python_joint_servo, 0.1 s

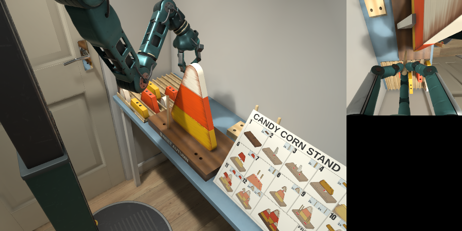R joints -30 18 115 -37 -106 -140, 457 135 276, 3 -2 -100, -86 50 -4, 6, tips 0 -10 151, 10 6 151, -10 6 151. Torso joints 788. Base. Camera -55 -629 780, 39 67 -63, 86 -51 -2
arm.servo_j([-0.518, 0.320, 2.009, -0.650, -1.842, -2.437])
arm.gripper.move(0.006)
arm.move_thumb(0.000, -0.010, 0.151)
arm.move_index(0.010, 0.006, 0.151)
arm.move_middle(-0.010, 0.006, 0.151)
torso.move(0.788)
base.move(0.000, 0.000, 0.000)

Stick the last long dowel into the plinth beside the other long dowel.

arm.servo_j([-0.597, 0.197, 2.196, -0.563, -1.828, -2.549])
arm.move_thumb(0.000, 0.006, 0.141)
arm.move_index(-0.012, -0.007, 0.135)
arm.move_middle(0.013, -0.007, 0.136)
